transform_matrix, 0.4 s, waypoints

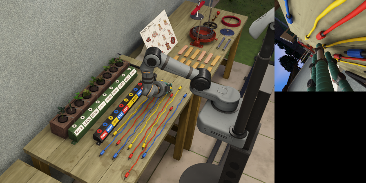R 454 -162 34, -10 -86 -50, 14 49 -86, 25. Base. Camera -121 1398 1417, 35 -67 -66, -87 -49 3
matrix: -0.984 0.145 -0.100 0.454 0.159 0.486 -0.859 -0.162 -0.076 -0.862 -0.501 0.034; gripper: 0.025
base: 0.000 0.000 0.000

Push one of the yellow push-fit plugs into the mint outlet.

matrix: -0.985 0.145 -0.098 0.451 0.157 0.487 -0.859 -0.175 -0.077 -0.861 -0.503 0.020
